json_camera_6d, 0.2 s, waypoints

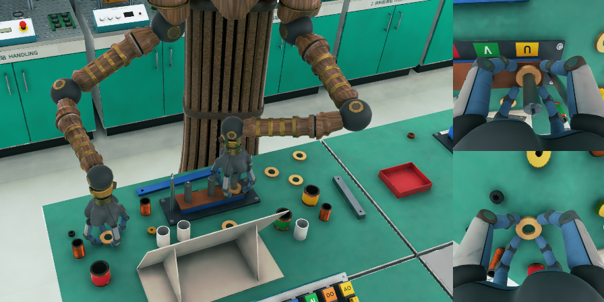R -416 296 1858, -6 76 65, 62 54 -57, 54, tips 0 -37 178, 37 0 178, 0 37 178, -37 0 178. L 27 129 2013, 2 74 68, 38 -63 68, 72, tips 0 46 179, 45 0 179, 0 -46 179, -46 0 179. Base. Camera 1478, 6 -76 -65
{"right": {"position": [-0.416, 0.296, 1.858], "rotation": [0.786, -0.369, 0.495, 0.615, 0.542, -0.573], "gripper": 0.054, "thumb": [0.000, -0.037, 0.178], "index": [0.037, 0.000, 0.178], "middle": [0.000, 0.037, 0.178], "ring": [-0.037, 0.000, 0.178]}, "left": {"position": [0.027, 0.129, 2.013], "rotation": [-0.926, -0.243, 0.288, 0.377, -0.630, 0.679], "gripper": 0.072, "thumb": [0.000, 0.046, 0.179], "index": [0.045, 0.000, 0.179], "middle": [0.000, -0.046, 0.179], "ring": [-0.046, 0.000, 0.179]}, "base": [0.000, 0.000, 0.000]}

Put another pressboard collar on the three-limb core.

{"right": {"position": [-0.412, 0.249, 1.817], "rotation": [0.785, -0.369, 0.498, 0.617, 0.539, -0.573], "gripper": 0.041, "thumb": [0.000, -0.035, 0.177], "index": [0.034, 0.000, 0.177], "middle": [0.000, 0.034, 0.177], "ring": [-0.035, 0.000, 0.177]}, "left": {"position": [0.029, 0.079, 1.969], "rotation": [-0.926, -0.242, 0.289, 0.377, -0.627, 0.682], "gripper": 0.072, "thumb": [0.000, 0.046, 0.179], "index": [0.047, 0.000, 0.179], "middle": [0.000, -0.046, 0.179], "ring": [-0.046, 0.000, 0.179]}, "base": [0.000, 0.000, 0.000]}
